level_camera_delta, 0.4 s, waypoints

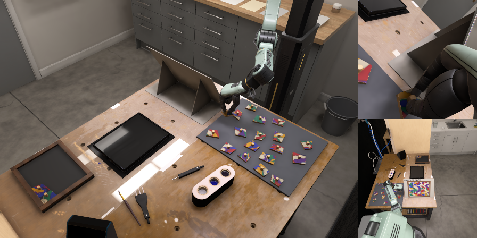R 237 940 1047, 0 100 0, -89 0 46, 0, tips 19 42 149, 21 69 151, 8 53 87, -13 48 77. Base. Camera 1027, 0 69 72, 100 0 0

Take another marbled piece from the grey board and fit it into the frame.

R514469549500487499499t500503499i500498499m500500500r500500500 B500500500
